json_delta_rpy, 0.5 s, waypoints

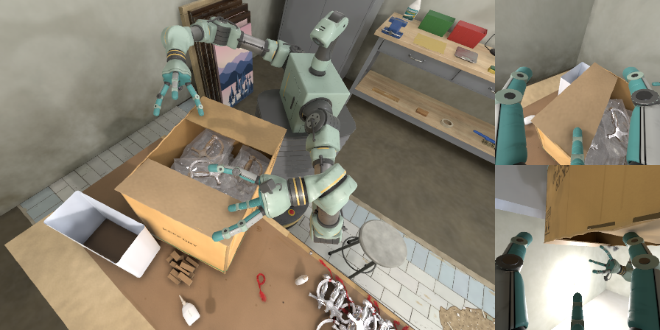R 550 187 438, 0 90 -44, -89 20 42, 142, tips 0 -82 147, 71 41 147, -71 41 147. L 434 548 472, 93 -8 -35, 19 -72 67, 142, tips 0 82 147, 71 -41 147, -71 -41 147. Camera 459 769 940, -16 -56 -81, -99 13 11

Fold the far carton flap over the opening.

{"right": {"position": {"x": 0.6, "y": -22.1, "z": 44.6}, "thumb": {"thumb_x": 0.0, "thumb_y": 0.1, "thumb_z": 0.0}, "index": {"index_x": 0.1, "index_y": -0.3, "index_z": 0.1}}, "left": {"position": {"x": -21.2, "y": 2.1, "z": 44.7}, "thumb": {"thumb_x": 0.0, "thumb_y": -0.4, "thumb_z": 0.1}, "index": {"index_x": -0.2, "index_y": -0.5, "index_z": 0.2}, "middle": {"middle_x": -0.3, "middle_y": -0.2, "middle_z": -0.1}}}
